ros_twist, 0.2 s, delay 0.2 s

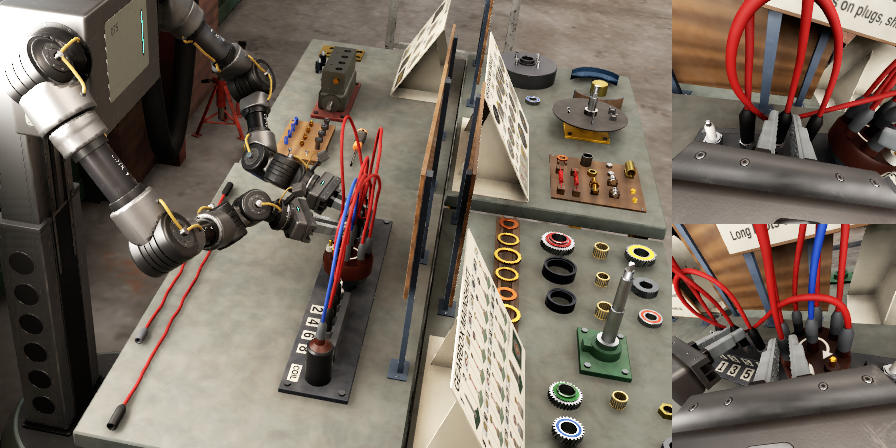R 589 33 142, 85 39 -34, 42 -91 0, 15. L 622 160 118, 95 -17 -26, -17 -98 0, 17. Base. Camera 810 -1589 1219, -11 83 -55, 98 18 7

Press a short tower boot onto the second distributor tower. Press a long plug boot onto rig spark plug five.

right_twist: {linear: {x: 0.000, y: 0.000, z: 0.000}, angular: {x: 0.00, y: 0.00, z: 0.00}}
right_gripper: {position: 0.030}
left_twist: {linear: {x: 0.000, y: 0.000, z: 0.000}, angular: {x: 0.00, y: 0.00, z: 0.00}}
left_gripper: {position: 0.032}
cmd_vel: {linear: {x: 0.000, y: 0.000}, angular: {z: 0.00}}
